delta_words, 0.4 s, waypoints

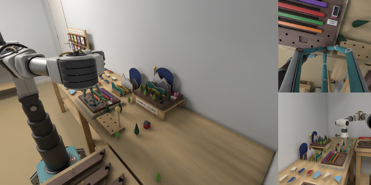R -290 483 742, 0 100 0, 38 0 -93, 16, tips 0 -13 198, 13 8 199, -13 8 199. Base. Camera 554, -1 48 88, 100 2 0

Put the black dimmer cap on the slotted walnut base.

R left 1 down 2 near 1 cw 1 tipleft 1 close 15t500511496i484490494m516491494 B500500500
